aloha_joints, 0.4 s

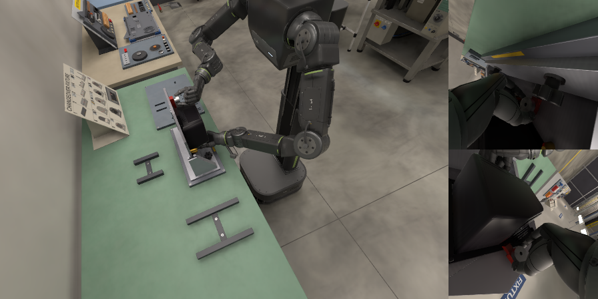R joints 49 29 -77 125 -12 -56 -37, 503 39 1176, 100 0 0, 0 95 -31, 17, tips 12 19 104, 13 59 106, 5 37 62, -8 34 55, -18 33 49. L joints 18 43 -66 101 -64 -23 -11, 503 110 960, 100 0 7, -4 87 50, 17, tips 13 -18 105, 13 -60 105, 6 -37 62, -8 -34 55, -18 -33 49. Torso joints 892. Base. Camera 522 691 1701, -13 -56 -82, -92 38 -11
[0.314, 0.747, -1.145, 1.758, -1.114, -0.401, -0.199, 0.21, 0.013, -0.018, 0.105, 0.013, -0.060, 0.105, 0.006, -0.037, 0.062, -0.008, -0.034, 0.055, -0.018, -0.033, 0.049, 0.860, 0.514, -1.336, 2.179, -0.209, -0.984, -0.652, 0.21, 0.012, 0.019, 0.104, 0.013, 0.059, 0.106, 0.005, 0.037, 0.062, -0.008, 0.034, 0.055, -0.018, 0.033, 0.049, 0.892, 0.000, 0.000, 0.000]

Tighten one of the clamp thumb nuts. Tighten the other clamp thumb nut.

[0.394, 0.761, -1.246, 1.788, -0.915, -0.494, -0.434, 0.00, 0.015, -0.041, 0.098, 0.016, -0.039, 0.099, 0.006, -0.037, 0.059, -0.008, -0.033, 0.052, -0.017, -0.033, 0.047, 0.782, 0.521, -1.287, 2.169, -0.309, -0.896, -0.547, 0.00, 0.015, 0.041, 0.098, 0.016, 0.036, 0.098, 0.006, 0.036, 0.059, -0.008, 0.033, 0.053, -0.017, 0.033, 0.047, 0.892, 0.000, 0.000, 0.000]
